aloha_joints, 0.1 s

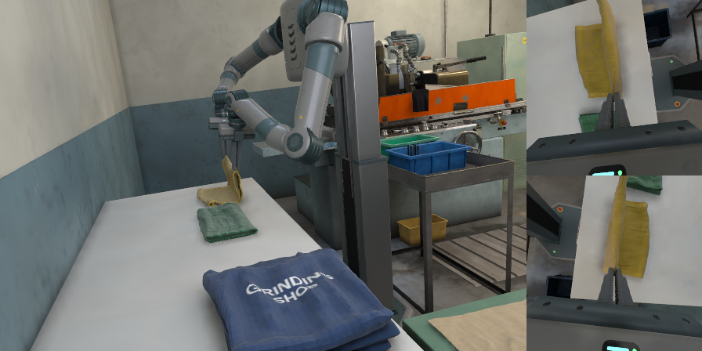R joints 56 68 -97 131 -127 54 -19, 391 -270 969, 11 27 -96, 99 -2 11, 6. L joints 19 17 -52 126 30 -104 156, 389 0 967, 10 -27 -96, -99 -1 -11, 4. Torso joints 941. Base. Camera 612 1535 1287, -20 -95 -23, -97 23 -11
[0.326, 0.301, -0.916, 2.203, 0.529, -1.815, 2.727, 0.03, 0.985, 1.180, -1.696, 2.279, -2.219, 0.941, -0.339, 0.04, 0.941, 0.000, 0.000, 0.000]

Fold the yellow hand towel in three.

[0.373, 0.282, -0.902, 2.083, 0.600, -1.808, 2.693, 0.00, 1.045, 1.102, -1.731, 2.162, -2.086, 0.970, -0.412, 0.06, 0.941, 0.000, 0.000, 0.000]
